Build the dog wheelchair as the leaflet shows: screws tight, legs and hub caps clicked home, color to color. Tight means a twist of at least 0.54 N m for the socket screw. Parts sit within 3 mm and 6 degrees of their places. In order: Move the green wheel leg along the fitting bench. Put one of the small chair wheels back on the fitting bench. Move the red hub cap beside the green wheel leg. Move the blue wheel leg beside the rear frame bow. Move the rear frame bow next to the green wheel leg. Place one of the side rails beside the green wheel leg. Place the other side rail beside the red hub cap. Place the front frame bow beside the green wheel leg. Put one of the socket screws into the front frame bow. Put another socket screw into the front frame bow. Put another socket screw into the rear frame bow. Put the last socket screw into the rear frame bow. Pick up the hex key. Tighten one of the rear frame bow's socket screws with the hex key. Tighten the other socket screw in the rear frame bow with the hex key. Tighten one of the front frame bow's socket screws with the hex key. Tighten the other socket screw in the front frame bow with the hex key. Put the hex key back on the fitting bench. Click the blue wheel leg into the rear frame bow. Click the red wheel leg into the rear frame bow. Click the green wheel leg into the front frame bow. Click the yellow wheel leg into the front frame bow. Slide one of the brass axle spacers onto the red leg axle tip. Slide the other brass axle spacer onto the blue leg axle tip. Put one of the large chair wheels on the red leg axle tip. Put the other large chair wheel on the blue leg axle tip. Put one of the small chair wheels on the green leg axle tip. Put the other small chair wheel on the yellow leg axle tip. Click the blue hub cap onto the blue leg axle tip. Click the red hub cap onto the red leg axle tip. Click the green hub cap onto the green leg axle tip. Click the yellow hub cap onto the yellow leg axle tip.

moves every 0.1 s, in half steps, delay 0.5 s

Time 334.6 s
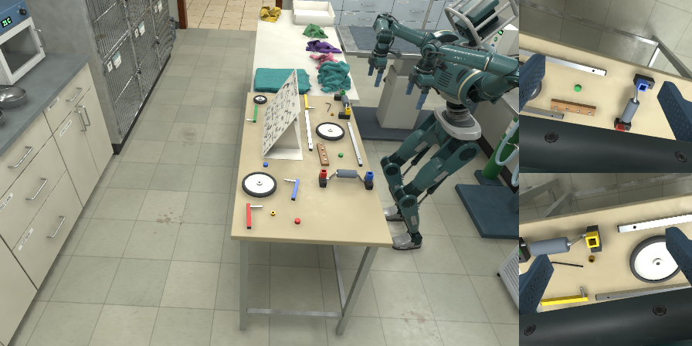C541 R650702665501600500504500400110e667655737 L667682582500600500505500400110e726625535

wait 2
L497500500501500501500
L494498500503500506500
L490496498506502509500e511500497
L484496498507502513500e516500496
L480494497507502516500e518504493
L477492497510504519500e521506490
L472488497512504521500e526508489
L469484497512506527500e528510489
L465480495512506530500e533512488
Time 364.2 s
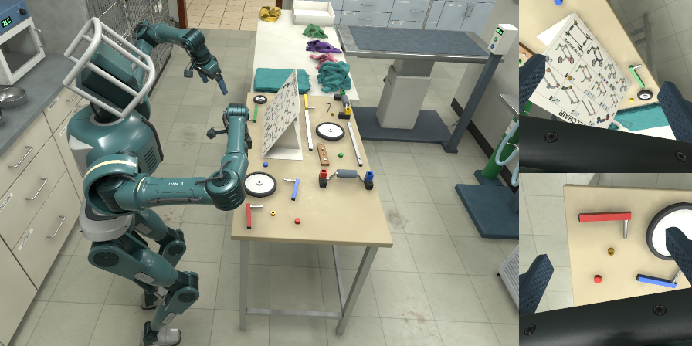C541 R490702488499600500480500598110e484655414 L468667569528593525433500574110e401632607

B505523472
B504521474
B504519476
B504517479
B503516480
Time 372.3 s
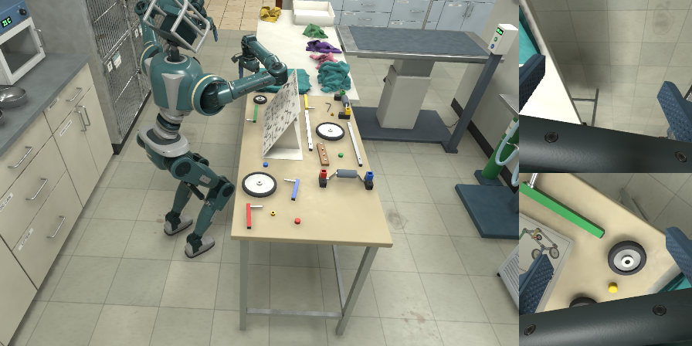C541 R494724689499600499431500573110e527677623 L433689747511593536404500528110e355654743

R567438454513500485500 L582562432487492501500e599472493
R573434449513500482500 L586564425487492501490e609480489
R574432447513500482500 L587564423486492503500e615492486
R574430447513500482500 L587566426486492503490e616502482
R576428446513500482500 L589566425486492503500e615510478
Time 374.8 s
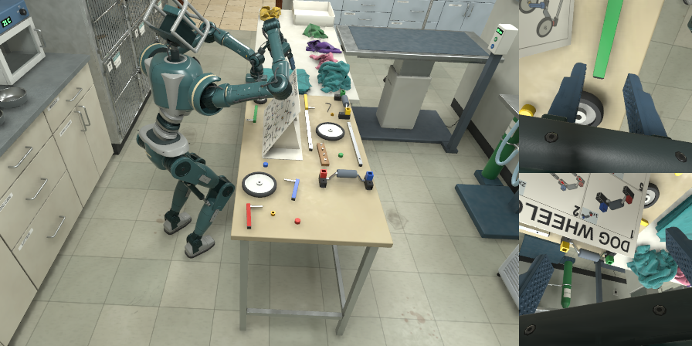C541 R537684659533591526432504573110e528671581 L505748687500600500400500505038e441671720

L500536500
L501520501
L500506500
L500500500
L500500500501498501462
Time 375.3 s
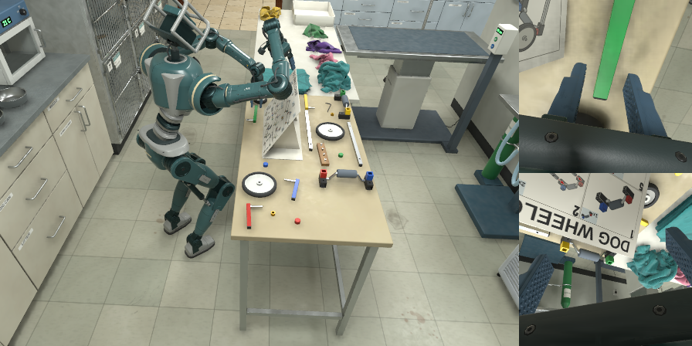C541 R537684659533591526432504573110e528671581 L505760688500600500400500506038e443679720

hold
L500500500500500500500
hold
hold
hold
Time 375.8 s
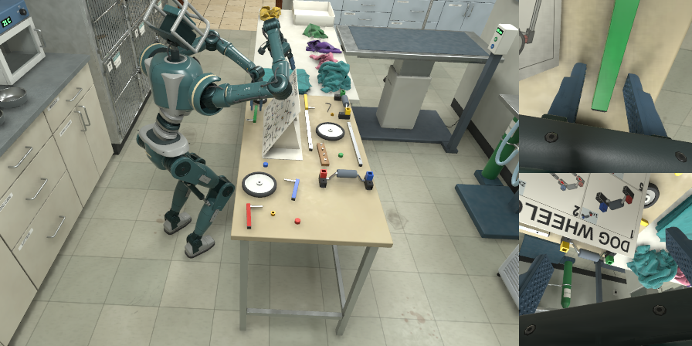C541 R537684659533591526432504573110e528671581 L505763688500600501400500505032e443680719

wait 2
R496510510499498501500 L500476500
R490524521497496503500 L494454503e490468504
R483538534494496506500 L477448517e476458521
R478546541493494507497 L456454532e460454539
R475558552491494508500 L430458551
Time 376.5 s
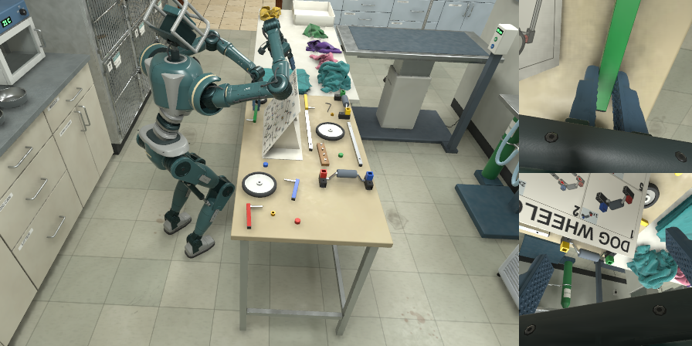C541 R537684659533591526432504573110e528671581 L505763688500600501400500505015e443680719

R472566558491492511496 L411462567
R469568560491492511500 L401466574
R469568560491492511500 L399466574
R468570562491492511500 L399464574e390466556
R469570560490490510497 L399464574e385472548
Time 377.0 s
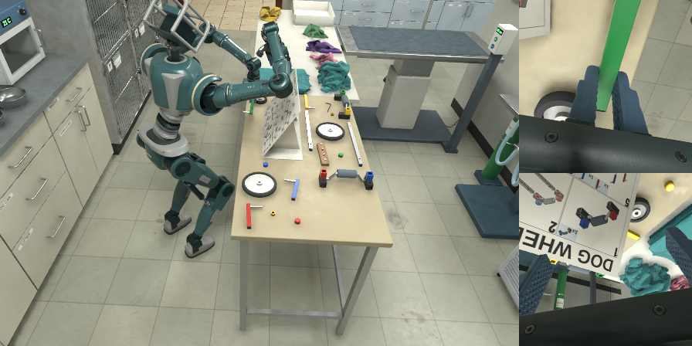C541 R532695669527594522429504570110e530672589 L496751694500600501400500505015e434669728

R469570560490490510500 L399464574e379482542
R469568560490492510500 L400464575e374492536
R469568560490492510500 L400466575e371502528
R471568559490492510497 L399466574e370512518
R471570559491492508500 L397464575e364522509
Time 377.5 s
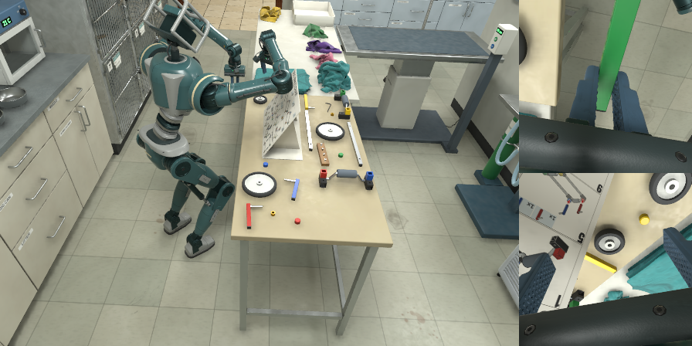C541 R524714685515598515423502564103e531677606 L469741714500600500400500505015e406660745

R472566558491492508500 L400464575e371530500
R475556552491492508500 L406466569e386536491
R480548542494494508500 L416470562e403548492
R484534529497496506500 L436478549e431550495
R490522521497498503500 L457486533
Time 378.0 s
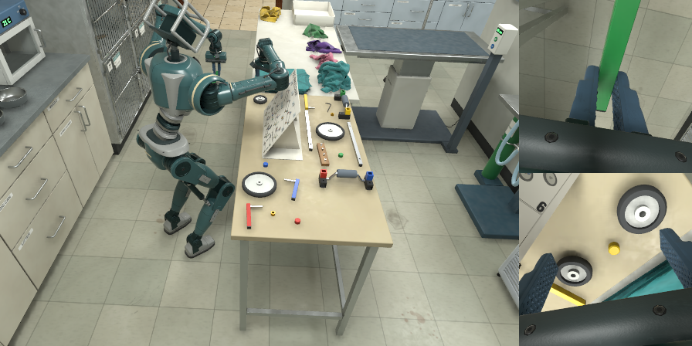C541 R516732701505600506418501558100e528684625 L442732733500600500400500505015e370662751

R494514511 L477492519
L493496507500500500500
hold
hold
R500520500
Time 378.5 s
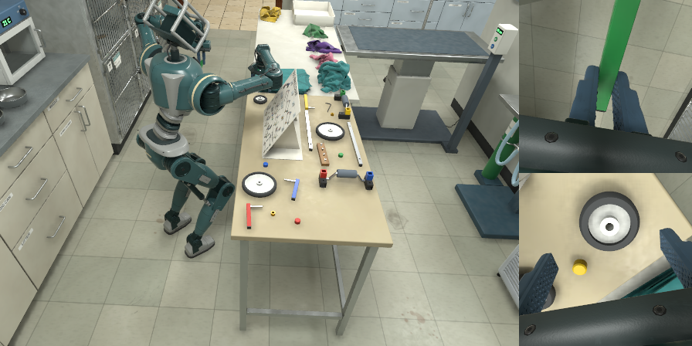C541 R511744711499600500416499554100e523690638 L422725747500600500400500505015e347673749

R501542499
R501552499
R501548499
R500542500
R500540500
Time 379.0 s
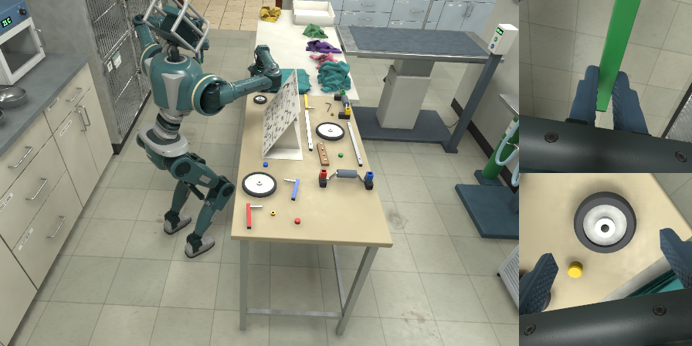C541 R510746712499600500416499554100e523691638 L421724748500600500400500505015e346673749

R500536500
R500534500
R500520500
hold
hold
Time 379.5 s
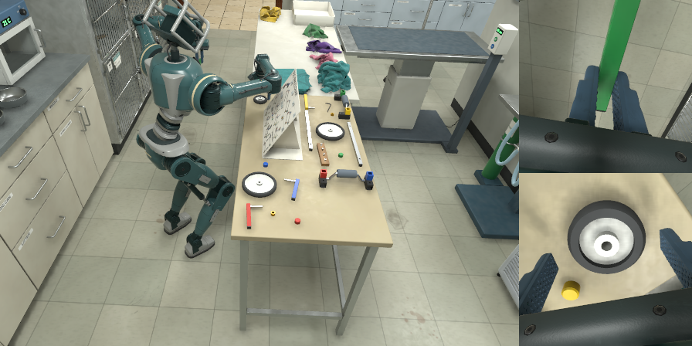C541 R511758712499600500416499554100e523697638 L421724748500600500400500505015e346673749

R500500500500500500460
R500500500500500500460
R500500500500500500460
R500500500500500500460
R500500500500500500490
R500500500500500500490
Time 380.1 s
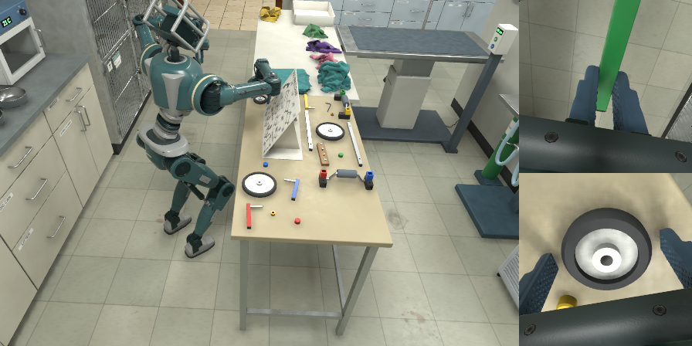C541 R511763711499600500416499554099e522699638 L421724748500600500400500505015e346673749

R500500500500500500490
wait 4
R500484500 L518508510500504500500
R500468500 L539516523500508500500
R500452500 L565524535500512500500
R500444500 L581530544501516499500
R500432500 L594536551504518499500e595482517
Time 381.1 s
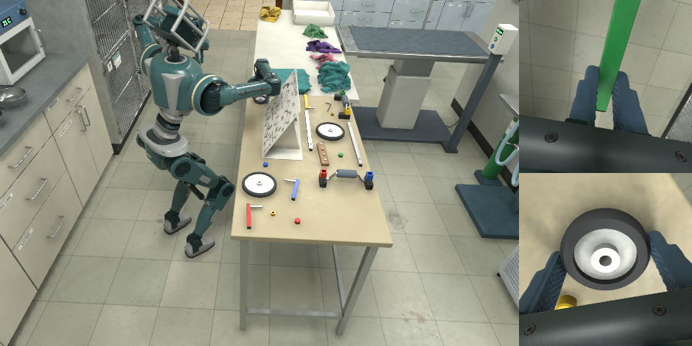C541 R511763711499600500416499554079e522699638 L421724748500600500400500505015e346673749

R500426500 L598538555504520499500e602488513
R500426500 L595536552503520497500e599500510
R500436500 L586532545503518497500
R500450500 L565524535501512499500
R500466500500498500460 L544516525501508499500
